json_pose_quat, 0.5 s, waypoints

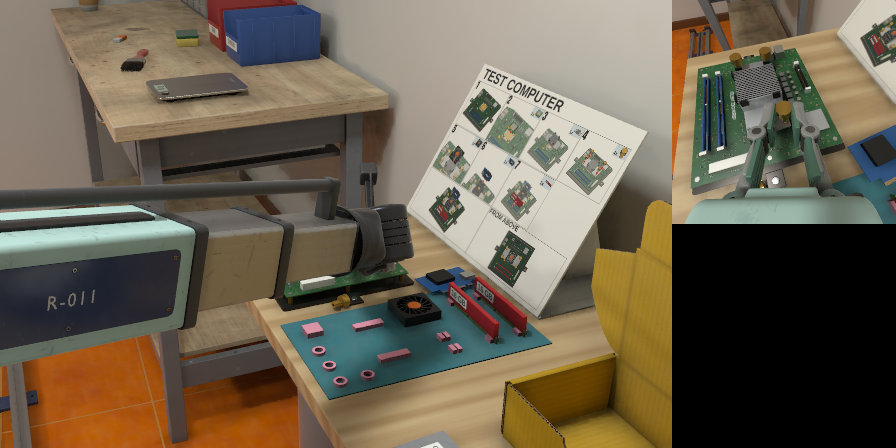R 669 510 69, 22 85 -47, 97 -25 0, 17. Base. Camera 205 -542 628, 34 84 -42, 93 -38 -1
{"arm": {"position": [0.669, 0.510, 0.069], "rotation": [0.315, -0.678, -0.524, -0.407], "gripper": 0.017}, "base": [0.000, 0.000, 0.000]}

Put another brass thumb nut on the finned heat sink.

{"arm": {"position": [0.669, 0.510, 0.059], "rotation": [0.313, -0.681, -0.521, -0.408], "gripper": 0.000}}
